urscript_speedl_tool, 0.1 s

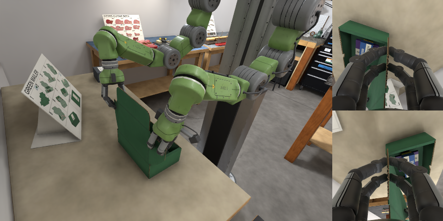R -170 426 652, 12 97 -23, 91 -2 41, 0, tips 18 -5 145, 18 7 146, -18 6 146, -18 -6 146. L 18 425 423, -21 97 15, -55 1 -84, 0, tips 19 6 146, 18 -6 146, -18 -7 146, -18 5 146. Base. Camera 611, 5 56 83, 100 -9 0

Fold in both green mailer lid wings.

speedl(in_tool([-0.001, 0.061, -0.001, 0.29, 0.08, 1.20]), a=5) # right
rq_move(254) # right
set_thumb([0.000, 0.000, 0.000]) # right
set_index([0.000, 0.000, 0.000]) # right
set_middle([0.000, 0.000, 0.000]) # right
set_ring([0.000, 0.000, 0.000]) # right
speedl(in_tool([-0.008, -0.050, 0.000, -0.30, -0.04, -1.16]), a=5) # left
rq_move(255) # left
set_thumb([0.000, 0.000, 0.000]) # left
set_index([0.000, 0.000, 0.000]) # left
set_middle([0.000, 0.000, 0.000]) # left
set_ring([0.000, 0.000, 0.000]) # left
set_base([0.000, 0.000, 0.00])
